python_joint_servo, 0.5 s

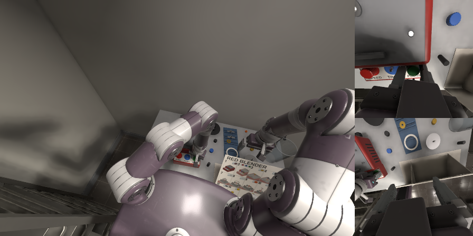R joints 13 13 26 116 1 25 -13, 364 -257 320, 0 0 -100, 0 -100 0, 94. L joints -35 64 17 97 10 1 16, 346 -12 84, 0 -1 -100, -16 -99 1, 37. Torso joints 895. Base. Camera 12 19 962, 57 16 -81, 28 -96 0
right.servo_j([0.222, 0.229, 0.452, 2.020, 0.010, 0.436, -0.231])
right.gripper.move(0.094)
left.servo_j([-0.609, 1.122, 0.291, 1.702, 0.167, 0.020, 0.283])
left.gripper.move(0.037)
torso.move(0.895)
base.move(0.000, 0.000, 0.000)

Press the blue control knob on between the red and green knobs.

right.servo_j([0.188, 0.261, 0.464, 1.999, 0.012, 0.415, -0.199])
right.gripper.move(0.054)
left.servo_j([-0.607, 1.098, 0.248, 1.761, 0.122, 0.029, 0.325])
left.gripper.move(0.039)
